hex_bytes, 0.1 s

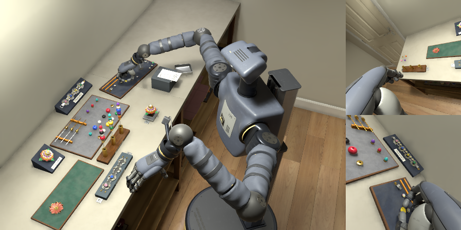R -249 1372 1693, -4 100 0, -100 -4 -4, 3, tips 18 33 107, 18 58 108, 6 44 68, -10 41 61, -21 40 55. L -73 1046 782, 0 100 0, 96 0 28, 96, tips 15 12 123, 21 -106 124, 4 -106 125, -13 -107 122, -28 -104 102. Base. Camera 1420, 1 69 72, 100 -1 0

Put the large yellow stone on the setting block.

8DE7DD749800800800FE6800800800800800800800800800800800800800800800800800800800800800000800800800800800800800800800800800800800800800800800800
